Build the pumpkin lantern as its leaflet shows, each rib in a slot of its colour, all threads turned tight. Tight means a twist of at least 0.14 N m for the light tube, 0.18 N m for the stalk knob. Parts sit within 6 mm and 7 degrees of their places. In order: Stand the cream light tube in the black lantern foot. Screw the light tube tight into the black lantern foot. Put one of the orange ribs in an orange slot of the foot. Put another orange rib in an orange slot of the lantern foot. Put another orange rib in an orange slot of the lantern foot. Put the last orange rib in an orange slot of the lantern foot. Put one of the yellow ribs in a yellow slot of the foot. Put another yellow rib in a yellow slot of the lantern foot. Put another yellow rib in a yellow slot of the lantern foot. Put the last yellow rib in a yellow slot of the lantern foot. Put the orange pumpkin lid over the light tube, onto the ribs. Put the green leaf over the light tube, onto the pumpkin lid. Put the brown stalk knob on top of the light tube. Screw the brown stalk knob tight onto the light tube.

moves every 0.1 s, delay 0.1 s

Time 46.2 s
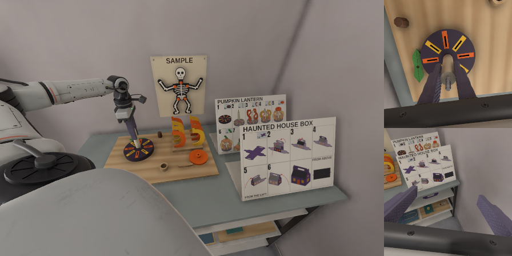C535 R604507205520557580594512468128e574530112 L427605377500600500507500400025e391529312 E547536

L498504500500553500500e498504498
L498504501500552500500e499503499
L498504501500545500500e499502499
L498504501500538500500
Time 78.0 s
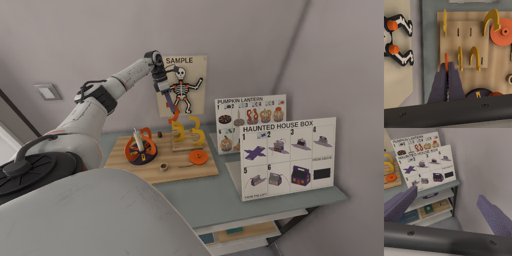C535 R604507205520557580594512468128e574531112 L469583407521598506541497409004e421539338 E547536

L452475470493461505500
L452476470494461505500
L455478472496463505500
L469485480497475504500
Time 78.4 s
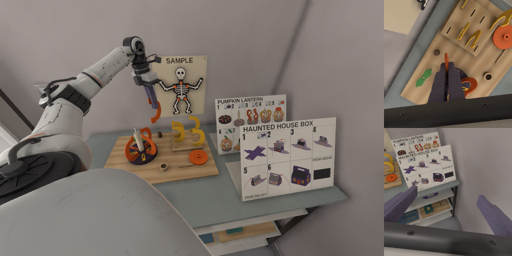C535 R604507205520557580594512468128e574531112 L448572395510599507584495447004e407537330 E547536

L485492490498487502500
L493496495499493501500
L493497496500494501500
L492497495500494501500
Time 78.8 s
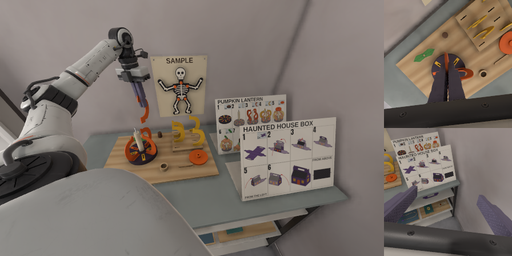C535 R604507205520557580594512468128e574531112 L441568390505600506594497465004e405537328 E547536

L492497495499493501500
L492496496499493501500e496497496
Re499500500 L492495496500494501500e496497496
L492496495500494501500
